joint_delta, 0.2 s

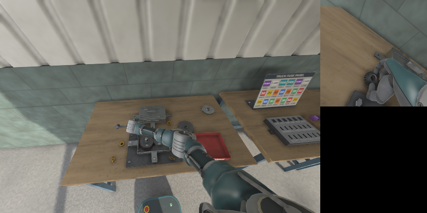R joints 47 -1 -78 53 11 -54 77, 610 124 825, 2 8 -100, 100 -6 2, 16, tips 17 25 106, 19 67 108, 7 45 63, -10 43 55, -22 42 51. Torso joints 847. Base. Head -8 47. Camera 132 -12 1569, 67 -10 -73, -14 -99 0

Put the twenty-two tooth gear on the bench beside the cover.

R499502500504500496500508t500493501i498507500m500499502r500499502l500499501 B500500500
